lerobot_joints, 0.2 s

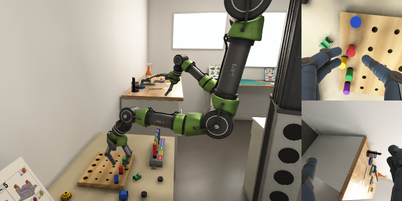R joints 18 3 121 0 -107 0, 569 -374 320, 80 -25 -54, 52 -16 84, 126, tips 0 -75 146, 12 74 147, -12 74 147. L joints 2 1 91 -12 -56 -160, 521 254 84, -6 -2 -100, 95 32 -6, 37, tips 0 27 145, 12 -26 147, -12 -27 146. Torso joints 755. Base. Camera 73 889 594, 40 -87 -28, -91 -42 0
{"right_j1.pos": 17.5, "right_j2.pos": 2.6, "right_j3.pos": 121.0, "right_j4.pos": 0.2, "right_j5.pos": -106.5, "right_j6.pos": -0.1, "right_grip.pos": 100, "right_thumb_x.pos": 0.0, "right_thumb_y.pos": -74.9, "right_thumb_z.pos": 145.6, "right_index_x.pos": 11.5, "right_index_y.pos": 73.7, "right_index_z.pos": 146.7, "right_middle_x.pos": -11.5, "right_middle_y.pos": 73.7, "right_middle_z.pos": 146.7, "left_j1.pos": 2.3, "left_j2.pos": 0.7, "left_j3.pos": 90.6, "left_j4.pos": -11.6, "left_j5.pos": -56.5, "left_j6.pos": -160.3, "left_grip.pos": 29, "left_thumb_x.pos": 0.0, "left_thumb_y.pos": 27.2, "left_thumb_z.pos": 145.3, "left_index_x.pos": 11.5, "left_index_y.pos": -26.3, "left_index_z.pos": 146.5, "left_middle_x.pos": -11.5, "left_middle_y.pos": -26.6, "left_middle_z.pos": 146.3, "t1.pos": 754.8, "forward.pos": 0.0, "left.pos": 0.0, "turn_left.pos": 0.0}

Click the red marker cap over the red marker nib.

{"right_j1.pos": 17.5, "right_j2.pos": 2.6, "right_j3.pos": 121.0, "right_j4.pos": 0.2, "right_j5.pos": -106.5, "right_j6.pos": -0.1, "right_grip.pos": 100, "right_thumb_x.pos": 0.0, "right_thumb_y.pos": -74.8, "right_thumb_z.pos": 145.6, "right_index_x.pos": 11.5, "right_index_y.pos": 73.6, "right_index_z.pos": 146.8, "right_middle_x.pos": -11.5, "right_middle_y.pos": 73.6, "right_middle_z.pos": 146.8, "left_j1.pos": 2.2, "left_j2.pos": 0.7, "left_j3.pos": 90.1, "left_j4.pos": -11.9, "left_j5.pos": -55.9, "left_j6.pos": -160.0, "left_grip.pos": 30, "left_thumb_x.pos": 0.0, "left_thumb_y.pos": 27.3, "left_thumb_z.pos": 145.3, "left_index_x.pos": 11.5, "left_index_y.pos": -26.2, "left_index_z.pos": 146.3, "left_middle_x.pos": -11.5, "left_middle_y.pos": -26.2, "left_middle_z.pos": 146.8, "t1.pos": 754.8, "forward.pos": 0.0, "left.pos": 0.0, "turn_left.pos": 0.0}
